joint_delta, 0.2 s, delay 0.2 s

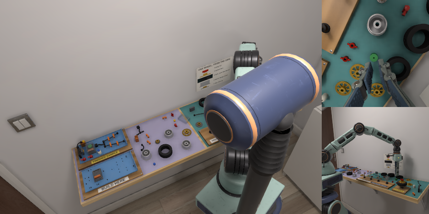R joints 55 49 -8 69 7 63 2, 343 -532 69, 0 1 -100, 91 42 0, 16. Torso joints 356. Base. Camera -161 460 1005, 57 -43 -70, -68 -72 -11

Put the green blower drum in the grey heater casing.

R500504501534502462496517
